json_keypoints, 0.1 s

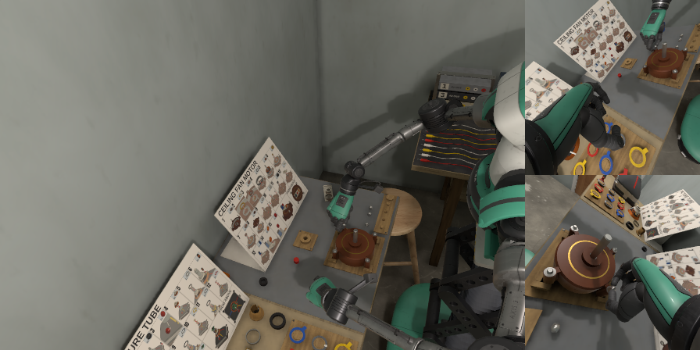R 462 -40 59, -1 0 -100, 25 97 0, 1, tips 16 35 107, 19 58 109, 7 44 64, -9 41 58, -21 41 52. L 400 319 188, -11 -14 -98, -82 58 1, 31, tips 16 -15 107, 16 -78 108, 6 -44 75, -10 -40 66, -22 -39 59. Base. Camera 238 837 1235, 37 -62 -70, -91 -39 -13
{"right": {"points": [462.7, -39.2, 179.3, 459.1, -49.8, 59.3, 464.3, -29.4, 59.2], "thumb": [15.9, 35.1, 106.6], "index": [18.6, 58.2, 108.7], "middle": [6.7, 44.1, 64.2], "ring": [-9.5, 40.6, 57.8], "little": [-21.3, 40.7, 52.4]}, "left": {"points": [413.3, 336.1, 306.4, 379.4, 334.0, 188.6, 420.9, 304.6, 188.1], "thumb": [15.7, -15.1, 107.2], "index": [15.8, -78.5, 107.6], "middle": [6.5, -43.6, 74.6], "ring": [-9.9, -40.1, 66.2], "little": [-21.5, -38.9, 59.4]}, "base": [0.0, 0.0, 0.000]}

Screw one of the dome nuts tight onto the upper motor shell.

{"right": {"points": [463.0, -39.2, 178.9, 459.5, -49.3, 59.0, 464.4, -29.9, 58.9], "thumb": [18.9, 45.0, 101.6], "index": [20.6, 47.2, 102.7], "middle": [6.7, 45.1, 64.1], "ring": [-9.5, 40.6, 56.7], "little": [-21.3, 41.7, 51.5]}, "left": {"points": [413.5, 336.1, 306.4, 379.3, 334.1, 188.5, 421.3, 304.4, 188.1], "thumb": [15.8, -15.2, 108.0], "index": [15.7, -78.3, 108.4], "middle": [5.7, -44.1, 74.6], "ring": [-10.0, -40.2, 65.7], "little": [-21.3, -38.9, 59.4]}, "base": [0.0, 0.1, 0.000]}
